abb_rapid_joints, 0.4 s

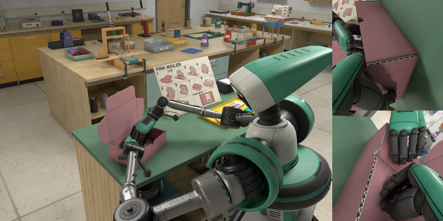R joints 72 24 -51 71 90 -69 -62, 616 -25 18, 19 17 -97, 0 99 17, 2, tips 14 40 123, 21 56 126, 4 57 125, -12 57 122, -28 59 110. L joints 74 54 -72 110 52 -34 -37, 611 108 36, 78 7 -63, -10 99 -1, 18, tips 16 -36 123, 21 -71 125, 4 -67 125, -12 -64 122, -27 -66 110. Torso joints 194. Base. Camera -133 835 734, 52 -74 -43, -82 -58 0
T_ROB_R: MoveAbsJ [72.0,23.9,-51.1,70.6,89.9,-69.4,-61.6], vmax, fine, tool0;
T_ROB_R: g_MoveTo 1.7;
T_ROB_R: Set_thumb [14.4,39.8,123.0];
T_ROB_R: Set_index [21.3,56.3,125.6];
T_ROB_R: Set_middle [4.1,56.7,125.0];
T_ROB_R: Set_ring [-12.4,57.3,121.6];
T_ROB_R: Set_little [-27.7,58.9,109.6];
T_ROB_L: MoveAbsJ [73.8,54.4,-71.7,109.8,51.5,-33.8,-37.1], vmax, fine, tool0;
T_ROB_L: g_MoveTo 18.1;
T_ROB_L: Set_thumb [15.8,-35.9,122.5];
T_ROB_L: Set_index [21.2,-70.9,125.1];
T_ROB_L: Set_middle [3.6,-67.1,125.3];
T_ROB_L: Set_ring [-12.4,-64.3,121.8];
T_ROB_L: Set_little [-27.5,-66.4,109.6];
Set_torso [194.2];
Set_base [0.0,0.0,0.0];

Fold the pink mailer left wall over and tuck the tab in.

T_ROB_R: MoveAbsJ [71.4,23.4,-51.5,68.7,89.9,-69.3,-63.0], vmax, fine, tool0;
T_ROB_R: g_MoveTo 25.4;
T_ROB_R: Set_thumb [18.5,16.2,127.0];
T_ROB_R: Set_index [20.5,56.9,124.8];
T_ROB_R: Set_middle [4.0,55.9,124.3];
T_ROB_R: Set_ring [-12.4,57.2,121.6];
T_ROB_L: MoveAbsJ [73.1,54.2,-72.0,108.9,51.1,-33.3,-37.3], vmax, fine, tool0;
T_ROB_L: g_MoveTo 2.4;
T_ROB_L: Set_thumb [16.4,-48.3,118.4];
T_ROB_L: Set_index [20.1,-59.4,123.1];
T_ROB_L: Set_middle [4.6,-60.7,123.4];
T_ROB_L: Set_little [-27.4,-64.9,109.6];
Set_torso [193.2];
